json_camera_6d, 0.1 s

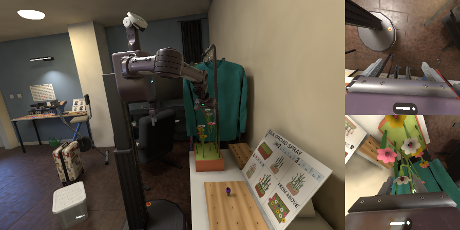R 228 -7 1034, 37 66 65, -82 -9 56, 55. L -160 66 1504, 10 97 24, 4 -24 97, 110. Base. Camera 614, -10 -97 -24
{"right": {"position": [0.228, -0.007, 1.034], "rotation": [-0.430, 0.748, -0.506, -0.822, -0.091, 0.563], "gripper": 0.055}, "left": {"position": [-0.160, 0.066, 1.504], "rotation": [-0.994, 0.087, 0.066, 0.043, -0.240, 0.970], "gripper": 0.110}, "base": [0.000, 0.000, 0.000]}

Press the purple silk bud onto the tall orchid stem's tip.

{"right": {"position": [0.223, -0.013, 1.027], "rotation": [-0.429, 0.748, -0.506, -0.822, -0.091, 0.563], "gripper": 0.055}, "left": {"position": [-0.160, 0.066, 1.504], "rotation": [-0.994, 0.088, 0.066, 0.043, -0.241, 0.970], "gripper": 0.110}, "base": [0.000, 0.000, 0.000]}
